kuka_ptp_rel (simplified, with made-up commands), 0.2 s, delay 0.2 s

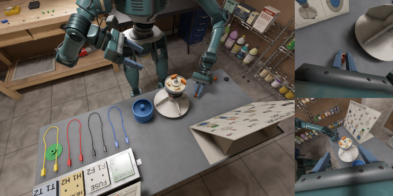R joints 28 45 -6 126 -88 82 -21, 408 -151 352, 27 78 -56, 94 -33 0, 88. L joints 24 48 -56 102 -135 36 3, 464 160 27, 48 -46 -75, -68 -73 1, 14. Torso joints 440. Base. Camera 792 -253 676, -53 17 -83, 35 94 -3

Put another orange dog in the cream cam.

R: PTP_REL {A1 -0.13, A2 -0.02, A3 -0.01, A4 0.00, A5 -0.07, A6 -0.05, A7 -0.09}
L: PTP_REL {A1 1.75, A2 1.21, A3 2.93, A4 6.99, A5 -1.89, A6 7.56, A7 7.67}
L: GRIP(10.5)
